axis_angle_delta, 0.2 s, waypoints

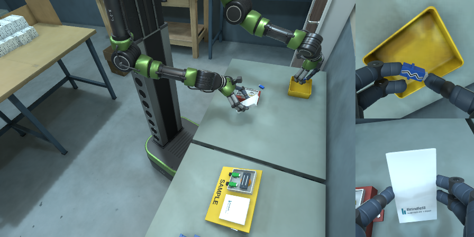R 486 16 98, 74 20 -64, 27 -96 0, 51, tips 0 -34 145, 12 34 147, -12 34 146. L 634 354 60, 0 0 -100, 41 91 -1, 23, tips 0 20 129, 12 -22 131, -12 -17 129. Base. Camera 749 -653 781, -50 45 -74, 75 65 -11

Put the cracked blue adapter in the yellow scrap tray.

right position: 0.1 0.0 0.0; rotation: -0.38 0.79 -0.49 0.5; gripper: 3.7; thumb: 0.0 3.2 -1.0; index: 0.0 -2.8 -0.8; middle: 0.0 -2.8 -0.7
left position: 0.2 0.2 -4.6; rotation: -0.18 -0.28 -0.94 0.5; gripper: 0.8; thumb: 0.0 -0.4 -0.2; index: 0.0 0.7 -0.2; middle: 0.0 0.0 0.0
base: 0.0 0.1 0.0
